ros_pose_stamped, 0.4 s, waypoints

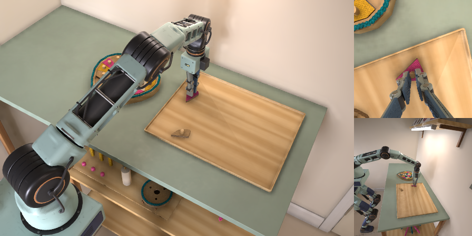R 689 -50 38, 0 0 -100, 100 -8 0, 13. Base. Camera -189 -450 974, 58 30 -75, 50 -87 4
pose: {position: {x: 0.6895, y: -0.0505, z: 0.0384}, orientation: {x: 0.736, y: 0.677, z: 0.000, w: 0.002}}
gripper: {position: 0.0126}
base: {forward: 0.0000, left: 0.0000, turn_left: 0.000}

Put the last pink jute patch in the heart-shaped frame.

pose: {position: {x: 0.6829, y: -0.0374, z: 0.0789}, orientation: {x: 0.764, y: 0.646, z: 0.002, w: 0.003}}
gripper: {position: 0.0000}
base: {forward: 0.0000, left: -0.0002, turn_left: 0.000}
